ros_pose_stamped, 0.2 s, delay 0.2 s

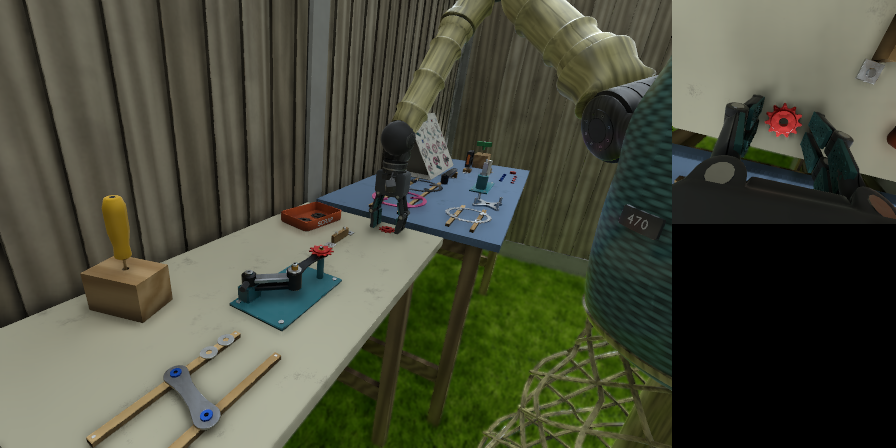R 442 -468 24, -1 0 -100, 85 -52 0, 60. Camera 609 414 369, -2 -93 -38, -100 0 6
pose: {position: {x: 0.4419, y: -0.4676, z: 0.0241}, orientation: {x: -0.872, y: -0.490, z: 0.003, w: 0.000}}
gripper: {position: 0.0601}

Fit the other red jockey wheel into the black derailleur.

pose: {position: {x: 0.4404, y: -0.4686, z: 0.0173}, orientation: {x: -0.872, y: -0.490, z: 0.001, w: 0.000}}
